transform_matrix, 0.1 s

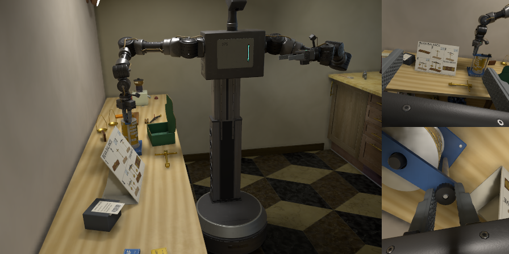R 161 -648 1026, 0 0 -100, 65 76 0, 26. L 454 170 1386, 1 -100 -7, -99 -1 -13, 110. Base. Camera 2006 -490 1637, -93 11 -35, 13 99 -3
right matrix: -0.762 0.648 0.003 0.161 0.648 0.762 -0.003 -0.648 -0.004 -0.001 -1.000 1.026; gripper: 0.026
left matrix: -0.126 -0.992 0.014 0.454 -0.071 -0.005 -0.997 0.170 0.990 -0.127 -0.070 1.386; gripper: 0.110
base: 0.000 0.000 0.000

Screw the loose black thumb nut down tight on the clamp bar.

right matrix: -0.751 0.660 0.003 0.162 0.660 0.751 -0.004 -0.648 -0.005 -0.001 -1.000 1.028; gripper: 0.000
left matrix: -0.126 -0.992 0.014 0.454 -0.070 -0.005 -0.998 0.170 0.990 -0.127 -0.069 1.386
